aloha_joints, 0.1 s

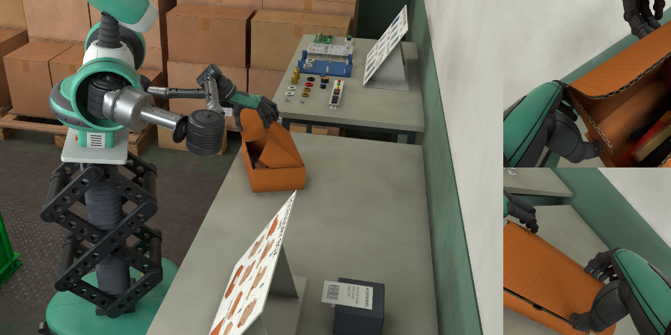R joints 86 37 -84 126 35 -93 85, 468 -35 195, 18 -1 -98, 98 -1 18, 68, tips 14 5 124, 21 88 126, 4 88 125, -12 88 122, -27 89 109. L joints 11 41 -22 115 32 -18 12, 545 117 128, 58 -40 -71, -65 31 -70, 51, tips 14 -13 124, 21 -79 126, 4 -77 125, -12 -72 122, -28 -75 109. Torso joints 248. Base. Camera 201 -1703 993, 14 86 -49, 99 -15 2
[0.190, 0.709, -0.382, 2.013, 0.567, -0.316, 0.207, 0.53, 0.014, -0.013, 0.124, 0.021, -0.079, 0.126, 0.004, -0.077, 0.125, -0.012, -0.072, 0.122, -0.028, -0.075, 0.109, 1.503, 0.639, -1.460, 2.195, 0.619, -1.620, 1.488, 0.71, 0.014, 0.005, 0.124, 0.021, 0.088, 0.126, 0.004, 0.088, 0.125, -0.012, 0.088, 0.122, -0.027, 0.089, 0.109, 0.248, 0.000, 0.000, 0.000]

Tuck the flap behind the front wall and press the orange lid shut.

[0.192, 0.708, -0.383, 2.012, 0.567, -0.315, 0.207, 0.51, 0.015, -0.013, 0.124, 0.021, -0.078, 0.126, 0.004, -0.076, 0.125, -0.012, -0.072, 0.122, -0.028, -0.075, 0.109, 1.479, 0.642, -1.480, 2.190, 0.580, -1.597, 1.496, 0.70, 0.015, 0.006, 0.124, 0.021, 0.088, 0.126, 0.004, 0.088, 0.125, -0.012, 0.088, 0.122, -0.027, 0.091, 0.109, 0.248, 0.000, 0.000, 0.000]
